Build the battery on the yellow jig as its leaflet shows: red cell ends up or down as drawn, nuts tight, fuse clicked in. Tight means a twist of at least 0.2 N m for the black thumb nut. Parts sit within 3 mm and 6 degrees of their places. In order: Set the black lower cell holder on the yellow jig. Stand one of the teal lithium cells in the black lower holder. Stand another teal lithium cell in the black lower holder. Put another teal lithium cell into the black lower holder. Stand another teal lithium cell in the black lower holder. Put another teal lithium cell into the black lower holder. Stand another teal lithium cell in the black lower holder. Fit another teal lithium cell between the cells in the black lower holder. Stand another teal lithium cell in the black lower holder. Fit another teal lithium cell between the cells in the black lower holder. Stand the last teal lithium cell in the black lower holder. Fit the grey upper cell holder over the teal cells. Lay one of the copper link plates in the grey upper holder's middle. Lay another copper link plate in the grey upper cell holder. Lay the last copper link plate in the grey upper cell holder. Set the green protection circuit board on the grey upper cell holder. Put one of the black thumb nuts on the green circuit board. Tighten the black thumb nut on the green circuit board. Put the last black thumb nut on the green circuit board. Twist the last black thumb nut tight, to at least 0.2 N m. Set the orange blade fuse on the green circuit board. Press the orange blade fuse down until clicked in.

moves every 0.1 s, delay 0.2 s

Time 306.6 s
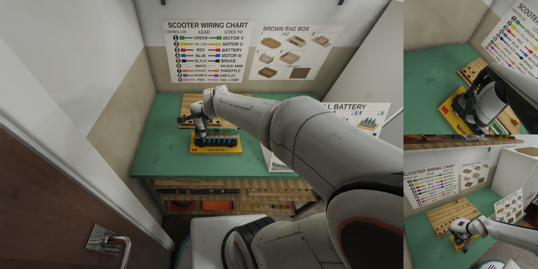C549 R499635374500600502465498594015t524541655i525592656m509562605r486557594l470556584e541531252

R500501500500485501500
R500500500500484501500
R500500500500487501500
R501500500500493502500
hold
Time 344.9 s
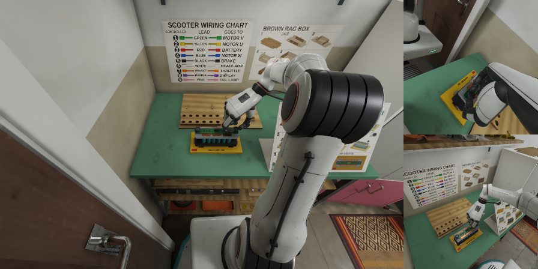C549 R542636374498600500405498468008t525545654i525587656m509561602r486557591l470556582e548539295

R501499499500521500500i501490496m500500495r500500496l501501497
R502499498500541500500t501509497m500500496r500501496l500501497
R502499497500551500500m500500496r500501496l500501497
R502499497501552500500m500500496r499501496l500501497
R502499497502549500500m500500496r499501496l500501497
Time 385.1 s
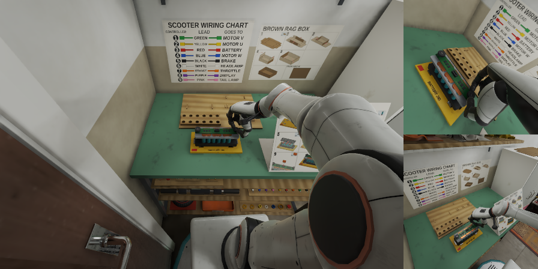C549 R543636374500600502467498594006t521548654i527588656m509561593r486558584l470558575e537532250

R500499498500518499500
R499500498500517499500m500502498r499502498l500501498
R500500499500517499500
R500500499500516500500
R500500499500516500500t509517492m500501500r500502499
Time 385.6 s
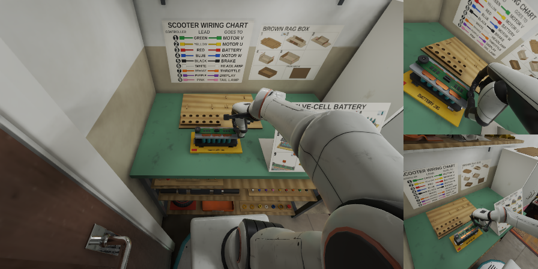C549 R543635374501600503500497600006t520548654i526587656m509563589r486560580l469559572e537533244

R500501499500517499500
R499501499499517499500
R498501499499518499500
R499501499500514499500
R499501499500507499500t511518490i502486493
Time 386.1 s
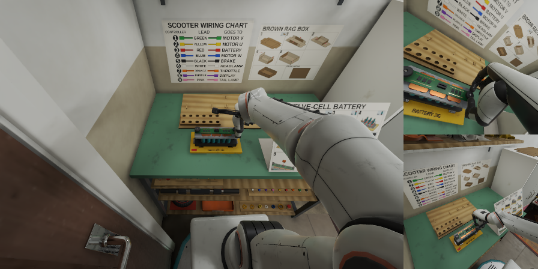C549 R543635374501600502529498596007t519547654i526586655m509564589r486561579l469559572e539533243

hold
hold
hold
Rt504509496i500492497
Rt499500500i500499500
Rt499499500i500501500
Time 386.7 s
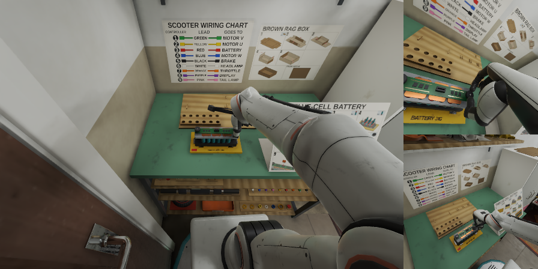C549 R543635374501600503535497594007t522547654i526587656m509564589r486561579l469559572e540533243

Rt500498500i500502500
Rt501497500i500503500
Rt501497500i500503500
Rt500497500i500504500
Rt501497500i500502500m500499503r500499502l500499502
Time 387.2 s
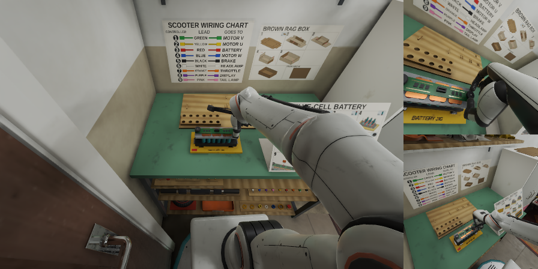C549 R542635373502600502535497594012t521544654i526590656m509564589r486561579l469559572e540533243

Ri499501500m500499508r500496505l500498505
Rt502498501m500499508r500497509l501498508
Rt502499501i499500501m500500509r500500506l501499506
Rm500499507r500500503
Ri499500500m500499506r500500503l500500502
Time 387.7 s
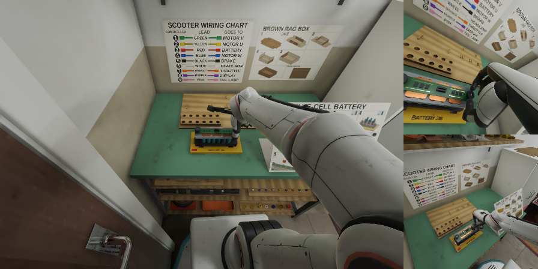C549 R542635373502600502535497594016t523541654i525592656m509563599r486558588l469557579e540533243

Rl500500502
Rr500500503l500500502
R500500500500497500500m500500501r500500503l501500502
R500500500500491500500
R501499500500486500500r500499502l501499501
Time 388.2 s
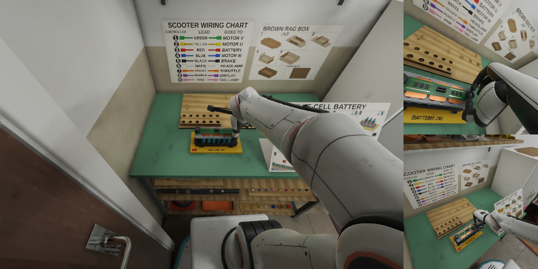C549 R542635373502600502533497594015t524541655i524592656m509562605r486558592l469557583e540533243

R501499500500484501500l500499501
R501499500500484501500l500499501
R502499500501485501500
R501499500501485501500
R501499500500485501500
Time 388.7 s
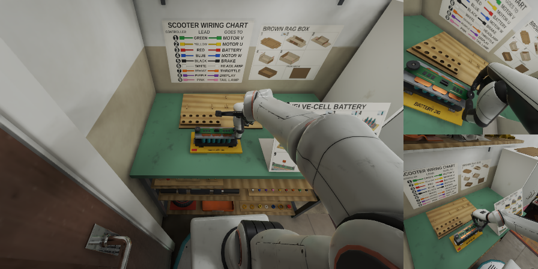C549 R543635374501600502506498600015t524541655i524592656m509562605r486557594l469555584e537533243

R501500500500484501500
R500500500500484501500
R500499501500484501500
R500499501500484501500
R501500500500480501500
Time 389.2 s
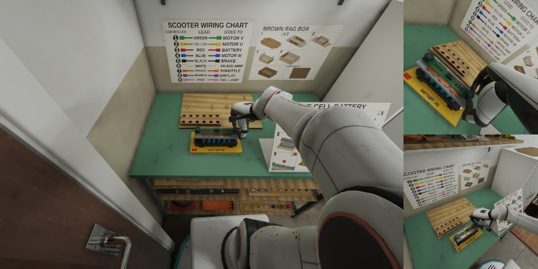C549 R543635374500600502476498597015t524541655i524592656m509562605r486557594l469555584e536532248

R500501500501476501500
R500502501501473501500
R500502501500479501500
R501501500499489501500
hold
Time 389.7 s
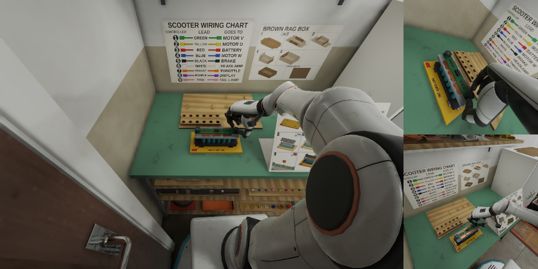C549 R543636374499600504439496579015t524541655i524592656m509562605r486557594l469555584e538531259

hold
hold
Rt501505500i501495500
Rt500511500i501490500
Rt501503499i501497499r500500499
Rt501507496i501493495m500500496r500500496l501501497
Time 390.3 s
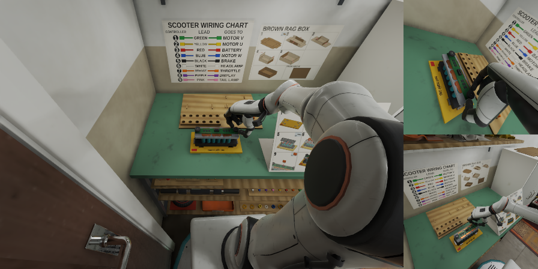C549 R543636374498600503437497578011t524544655i525590657m509562605r486557594l469555584e539531260

Rt502514493i503486492m500499495l501501496
Rt502516493i503484492m500500495r500500496
R500499499500505500500t502517493i503483493m500500495r500500496l501501496
R500498499500514499500m500500496r500500496
R500498498500521499500m500500496r500501496l501501497
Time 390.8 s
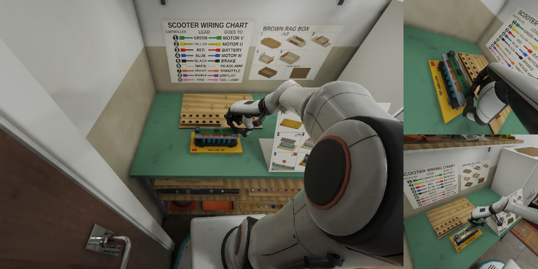C549 R543636374498600502438497578006t524547653i526587655m509561600r486557589l470556580e539531260

R500499498500524499500i503483492m500500496r500501496l500501497
R500499498500524500500t505517492m500500496r500501496l500501497
R500499498500521500500t506517492m500500496r499501496l500501497
R499499498500519499500
R499500498500518499500t507517492m500502498r499502498l500501498
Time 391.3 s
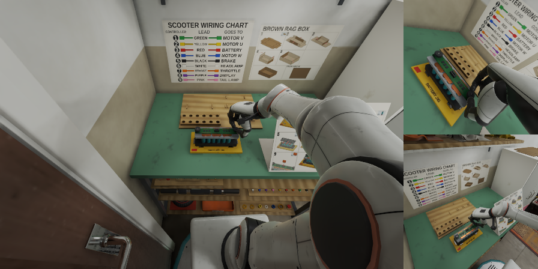C549 R543636374499600502472498596005t521548654i526587656m509561593r486558583l470558575e536532249

R499500499500518499500
R500500499500517499500
R500500499500516499500m500501499r500502499
R500500499500516499500
R500500499500518499500
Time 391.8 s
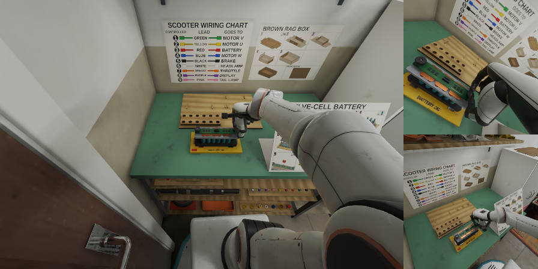C549 R543635374500600502504498600006t519548654i526587656m509563590r486560580l469559573e537533243

R499501499500518499500t510517492
R498501499500518499500
R499501500500513499500
R499501500t511518491
hold
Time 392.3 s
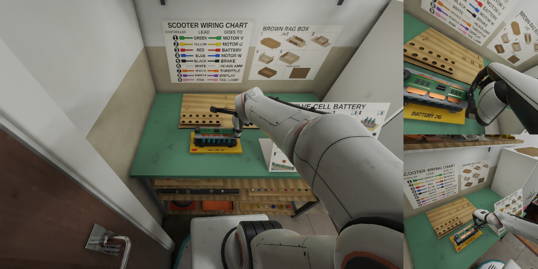C549 R543635374501600502534497594006t519548654i526586656m509564589r486561580l469559572e539533243

hold
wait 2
Rt507511495i501490496
Rt501502499i500498499
Rt500499500i500501500
Rt500498500i500502500
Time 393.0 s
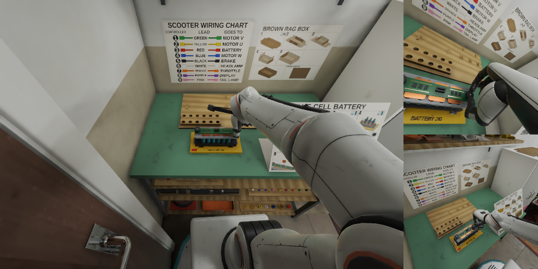C549 R543635374501600503536497593007t520547654i526587656m509564589r486561580l469559572e540533244

Rt500497500i500502500
Rt500497500i500502500
Rt500496500i500504500
hold
Rt501498500i499501500m500499503r500499502l500499502
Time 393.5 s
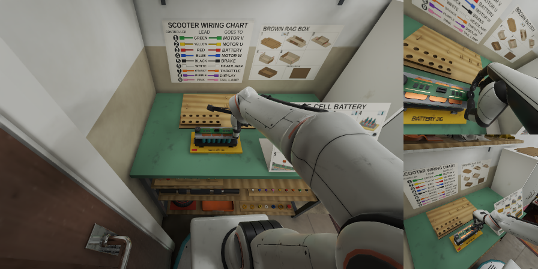C549 R542635374502600502536497593013t519543654i526591656m509564589r486561580l469559572e540533244

Rt503499500i499500500m500499508r500496505l501497504
Rm500499508r500497509l501497508
Rt503500501m499500509r500500506l500499505
Ri499500501m499499508r500500504l500500503
Rm500499506r500500503l500500502
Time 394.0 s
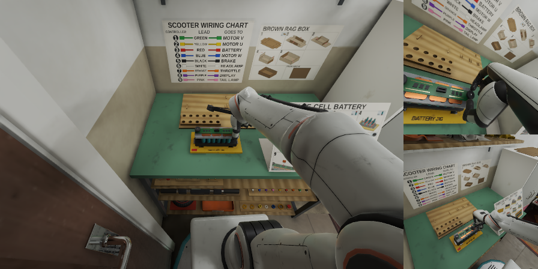C549 R542635374502600502536498593015t523541654i525592656m509563599r486558588l469556580e540533244

Rt501500500m500500503l501500502
R500499500500498500500m500500502r500500503l501500502
R500499500500491500500r500500503l501500502
R500499500500486501500l500500502
R501499500500484501500r500499501l500499502
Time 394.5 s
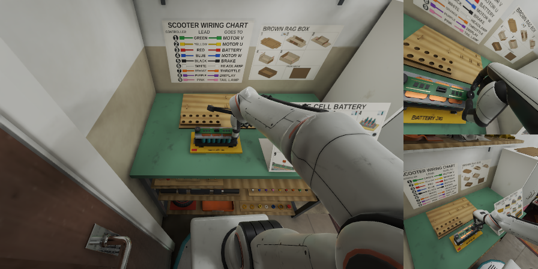C549 R542635374502600502531498595015t524541655i524593657m509561605r486558592l470556583e540533243

R501499500501484501500r500499501
R501499500501485501500
R501499500500485501500
R500499500500484500500
R500499500501484501500
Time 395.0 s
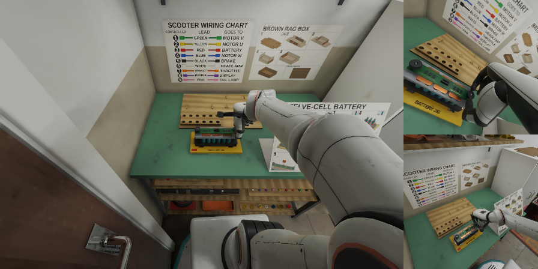C549 R543635374501600502502498600015t524541655i524593657m509561605r486557594l469555585e537533244

R500499501501484501500
R500499501500484501500
R500500500500484501500
R500500500500482501500
R500500501500477501500
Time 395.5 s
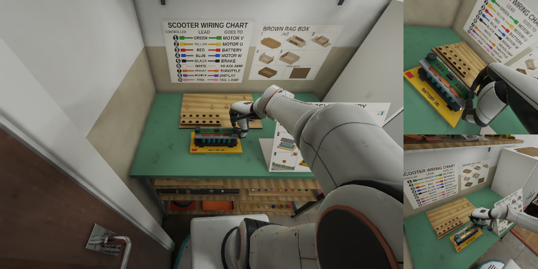C549 R543635374500600503471497596015t524541655i524593657m509561605r486557594l469555585e536532249

R501501501500474501500
R501501500500475501500
R501501500500485501500
hold
R500500499
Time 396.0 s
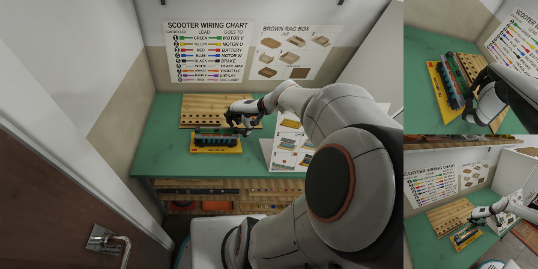C549 R542635374499600504436496577015t524541655i524593657m509561605r486557594l469555585e539531260

R500500499499500500500
hold
hold
Rt500503500i500496500
Rt500509500i501490500
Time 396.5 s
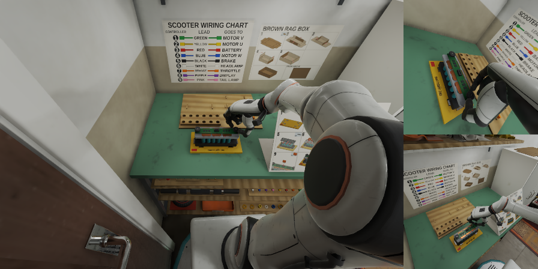C549 R542636374499600503436497577015t524541655i524593657m509561605r486557594l469555585e539531261

Rt500502499i500497498
Rt501506497i501494496m500500497r500501497l501501498
Rt502513493i503488492m500499495r500500496l501501496
Rt502518492i503484492m500500495r500500496
R500499499500502500500m500500495r500500496l501501496
